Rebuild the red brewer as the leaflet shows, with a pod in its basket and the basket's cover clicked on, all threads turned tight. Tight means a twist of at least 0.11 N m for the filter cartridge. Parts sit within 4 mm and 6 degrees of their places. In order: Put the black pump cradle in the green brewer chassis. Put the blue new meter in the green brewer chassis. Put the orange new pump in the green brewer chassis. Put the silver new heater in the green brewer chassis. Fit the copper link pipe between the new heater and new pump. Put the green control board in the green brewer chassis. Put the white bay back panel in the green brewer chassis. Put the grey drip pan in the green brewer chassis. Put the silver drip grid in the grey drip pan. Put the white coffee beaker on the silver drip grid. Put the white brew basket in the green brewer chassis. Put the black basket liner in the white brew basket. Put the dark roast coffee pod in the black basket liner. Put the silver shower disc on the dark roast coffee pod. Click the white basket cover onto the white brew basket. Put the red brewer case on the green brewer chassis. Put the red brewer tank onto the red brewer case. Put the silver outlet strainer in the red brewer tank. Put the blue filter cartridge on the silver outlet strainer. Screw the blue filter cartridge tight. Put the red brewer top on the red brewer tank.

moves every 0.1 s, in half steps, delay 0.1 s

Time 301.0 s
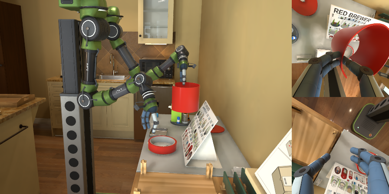C514 R504612535500600500452500588049t500466646i512533647m488532647e420586580 L561575644500595470494470405000t500507645i512493646m488493646e490574682

Li500524486m500522489 B501562498
B501566498
B501568497
B501570497
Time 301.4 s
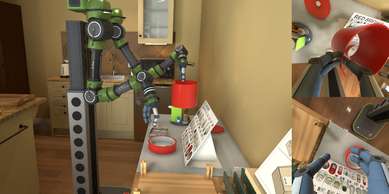C514 R506612560500600500452500588049t500466646i512533647m488532647e423586606 L564575668500596470494470405000t500507645i512493646m488493646e493574708

B501570498
B501570498
B501568498
B501565498
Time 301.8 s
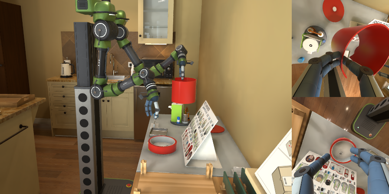C514 R509612589500600499453500588049t500466646i512533647m488532647e426586636 L568575697500595470493470405000t500507645i512493646m488493646e497574737

B501561498
B501557498
B500551498
B500545498
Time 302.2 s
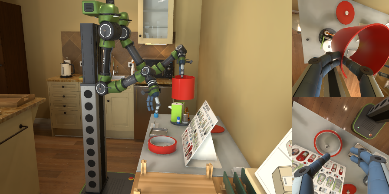C514 R512611615500600499454501589049t500466646i512533647m488532647e429586662 L571575723500595470492470405000t500507645i512493646m488493646e501574762

B501538499
B501530499
B500522499
B500514499
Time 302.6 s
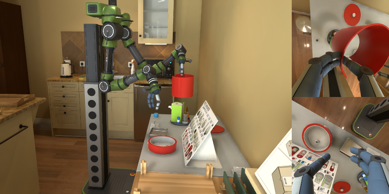C514 R513611632500600499454501589049t500466646i512533647m488532647e430586679 L573575739500595470492470405000t500507645i512493646m488493646e503574779

hold
hold
hold
R496514487498496499500 L496506498500502500500 B500500500
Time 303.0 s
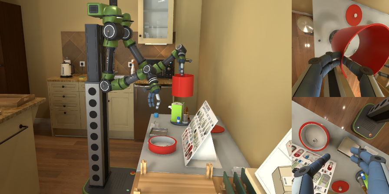C514 R514612635500600499454501589049t500466646i512533647m488532647e431586682 L574575742500595470492470405000t500507645i512493646m488493646e503574782

R495530475493492496500 L497520505502504501500
R493558452488484492500 L497550510503504504500
R490580432485478490500 L496572507503504504500
R489600420484476487500 L496572504
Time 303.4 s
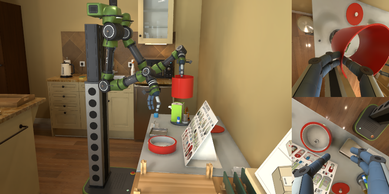C514 R513618629502600496449505586049t500466646i512532647m488532647e428585685 L574580742498596472490472405000t500507645i512493646m488493646e502575782

R487612419484476487500 L496558500
R491618435486482488500 L498532499
R493618456488488492500
R496596478
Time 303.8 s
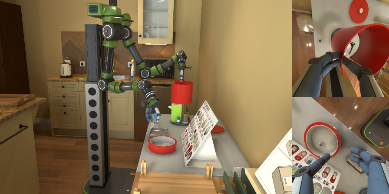C514 R512634618508599490440513579049t500466646i512532647m488532647e427585689 L573589743497596473490472404000t500507645i512493646m488493646e499577782

R496568491
R496538498
hold
hold
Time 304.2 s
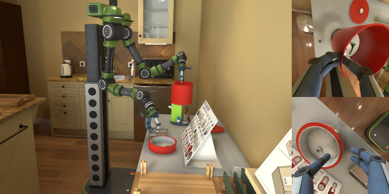C514 R512647615510599487438517577049t500466646i512532647m488532647e428585690 L574589743497596473490473404000t500507645i512493646m488493646e499577782

hold
hold
hold
hold
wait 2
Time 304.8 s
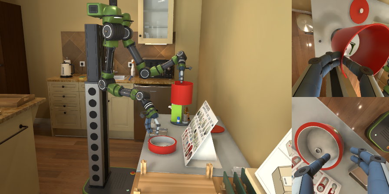C514 R512648615511599487438517577049t500466646i512532647m488532647e428585690 L573589743497596473490473404000t500507645i512493646m488493646e499577782

R499498502 L496498503
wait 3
L496500500496500500500
L493504496492500498500i500525485m500521490
L493510496490500497500
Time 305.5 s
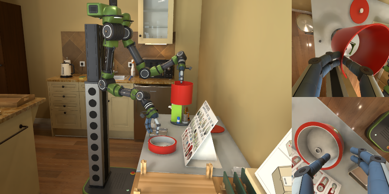C514 R512648615511599487438517577049t500466646i512532647m488532647e428585690 L573590743497596472490472404000t500507645i512493646m488493646e499577783

L493518496492500498500
L494530499494500499500
L496544500
L497564501
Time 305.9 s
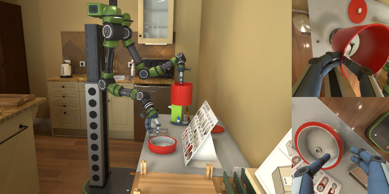C514 R512648615511599487438517577049t500466646i512532647m488532647e428585690 L573593742498595469490469406000t500507645i512493646m488493646e496578783

L498580499
L497592501
L497596501
L497598501
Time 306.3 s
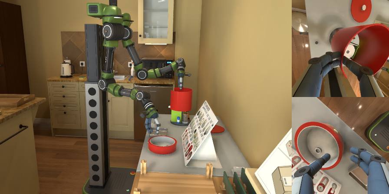C514 R512648615511599487438517577049t500466646i512532647m488532647e428585690 L573607742497595468490468406000t500507645i512493646m488493646e492580784

L497598501
L497582501
L497564501
L497538501
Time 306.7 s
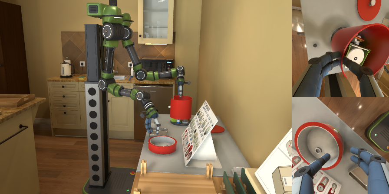C514 R512648615511599487438517577049t500466646i512532647m488532647e428585690 L573622742497595468490468406000t500507645i512493646m488493646e490581784

hold
hold
hold
hold
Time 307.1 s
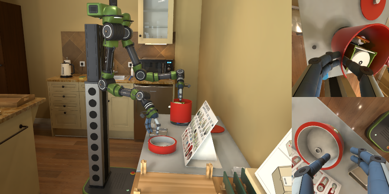C514 R512648615511599487438517577049t500466646i512532647m488532647e428585690 L573627742498595468490468406000t500507645i512493646m488493646e490581784

hold
hold
L498498499
L502498496
L504500496
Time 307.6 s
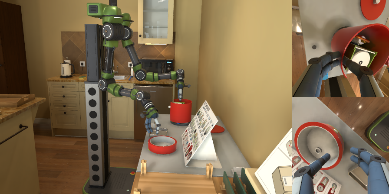C514 R512648615511599487438517577049t500466646i512532647m488532647e428585690 L573627742498595468490468406000t500507645i512493646m488493646e490581784

L507500495
L506502496
L505502498
L503506499
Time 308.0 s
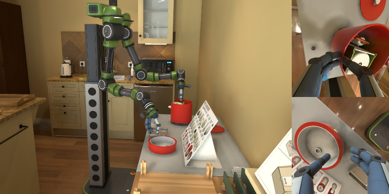C514 R512648615511599487438517577049t500466646i512532647m488532647e428585690 L574628741497595468490468406000t500507645i512493646m488493646e491580783

L500510500
L497512501
L497512501
hold
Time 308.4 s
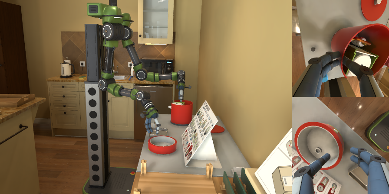C514 R512648615511599487438517577049t500466646i512532647m488532647e428585690 L574630741498595468490468406000t500507645i512493646m488493646e491580783

hold
hold
L497498501
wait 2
R500504500501502498500t500509500i500491500m500491500
R502510501501506498500t500504499i500497499m500497499
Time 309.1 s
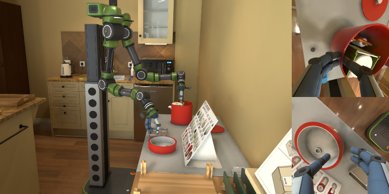C514 R512648615511599487438517577049t500466646i512532647m488532647e428585690 L574631741498595468490468406000t500507645i512493646m488493646e491580783

R504522500500510500500t500515496i500489497m500489497
R507530499498512499500t500505500i500495500m500495500
R504538500498510499500m500497501
R504542500t500500502i500498502m500498502
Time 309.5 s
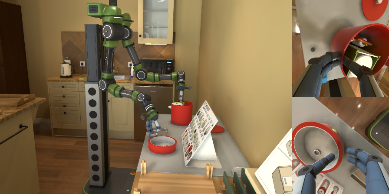C514 R513653615510598486443517580029t500477645i512523646m488523646e429585688 L574631741498595468490468406000t500507645i512493646m488493646e491580783

R500538500500504500500t500508498i500494499m500494499
R499530502t500521492i500484495m500484495
R497518501t500499500i500499500m500499500
Ri500504501
